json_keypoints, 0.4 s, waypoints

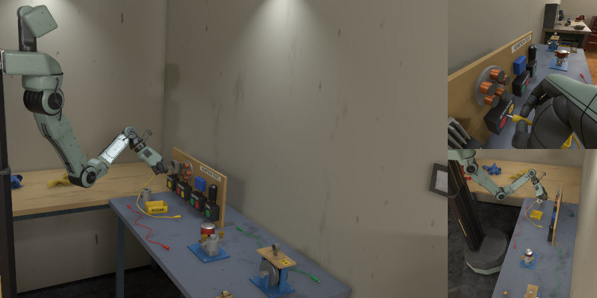R 671 163 163, 55 10 -83, 10 -99 -6, 0, tips 23 42 129, 25 66 131, 8 54 76, -13 51 68. Base. Camera -208 -1762 830, 52 82 -24, 85 -52 7
{"arm": {"points": [604.7, 150.9, 262.7, 669.7, 172.9, 163.8, 671.7, 153.0, 162.7], "thumb": [22.9, 42.0, 128.8], "index": [24.8, 66.0, 131.0], "middle": [8.4, 53.9, 76.1], "ring": [-13.3, 51.4, 67.7]}, "base": [0.0, 0.0, 0.000]}

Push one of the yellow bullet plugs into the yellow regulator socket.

{"arm": {"points": [632.4, 204.8, 203.7, 684.3, 230.3, 98.1, 684.1, 210.5, 95.1], "thumb": [24.5, 52.8, 123.7], "index": [26.7, 56.2, 125.8], "middle": [8.4, 53.9, 76.0], "ring": [-13.3, 51.5, 67.7]}, "base": [0.1, 0.0, 0.000]}
